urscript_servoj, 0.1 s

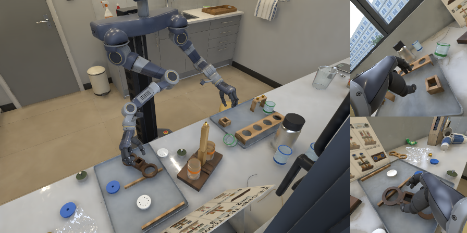R joints -41 58 116 110 -2 -47 -15, 472 -399 71, 62 13 -77, 25 -97 4, 57, tips 15 11 124, 24 83 126, 6 82 125, -10 40 66, -21 39 60. L joints 71 38 -94 111 2 -53 42, 542 200 120, 42 -1 -91, -91 1 -42, 42, tips 15 -18 124, 24 -75 125, 6 -76 126, -10 -40 66, -21 -40 59. Torso joints 588. Base. Camera 1023 -638 800, -58 50 -64, 66 75 -1
servoj([-0.7229, 1.0201, 2.0270, 1.9161, -0.0430, -0.8163, -0.2540]) # right
rq_move(103) # right
set_thumb([0.015, 0.011, 0.124]) # right
set_index([0.024, 0.083, 0.126]) # right
set_middle([0.006, 0.082, 0.125]) # right
set_ring([-0.010, 0.040, 0.066]) # right
set_little([-0.021, 0.039, 0.060]) # right
servoj([1.2423, 0.6648, -1.6342, 1.9360, 0.0295, -0.9301, 0.7408]) # left
rq_move(143) # left
set_thumb([0.015, -0.018, 0.124]) # left
set_index([0.024, -0.075, 0.125]) # left
set_middle([0.006, -0.076, 0.126]) # left
set_ring([-0.010, -0.040, 0.066]) # left
set_little([-0.021, -0.040, 0.059]) # left
set_torso([0.588])
set_base([0.000, 0.000, 0.0000])

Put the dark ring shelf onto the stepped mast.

servoj([-0.7382, 0.9766, 2.0569, 1.8704, 0.0087, -0.7752, -0.2616]) # right
rq_move(161) # right
set_thumb([0.015, 0.022, 0.124]) # right
set_index([0.024, 0.071, 0.126]) # right
set_middle([0.006, 0.070, 0.125]) # right
set_ring([-0.010, 0.041, 0.066]) # right
set_little([-0.021, 0.039, 0.059]) # right
set_base([0.000, 0.000, 0.0001])
